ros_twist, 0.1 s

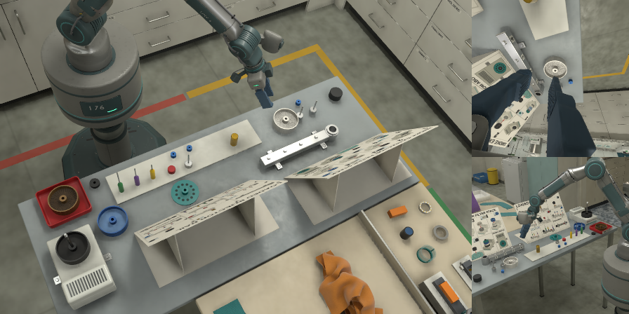R 401 537 188, 15 38 -91, -94 34 -1, 34. Base. Camera 1268 51 1444, -46 22 -86, 28 96 9

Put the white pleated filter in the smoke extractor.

twist: {linear: {x: -0.034, y: 0.176, z: -0.149}, angular: {x: 0.07, y: 0.03, z: 0.36}}
gripper: {position: 0.034}
cmd_vel: {linear: {x: 0.000, y: 0.000}, angular: {z: 0.00}}
